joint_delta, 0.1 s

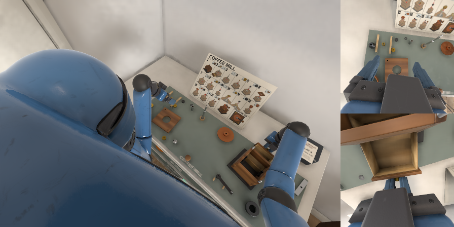R joints -6 33 62 0 -96 -165, 628 -161 48, 0 -1 -100, 17 99 -1, 17. L joints 40 1 132 25 -106 -32, 438 397 205, 57 -5 -82, -9 -100 0, 94. Torso joints 654. Base. Camera 82 47 807, 40 37 -84, 67 -74 0

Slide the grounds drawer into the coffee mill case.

R492451583500463508491 B500500500
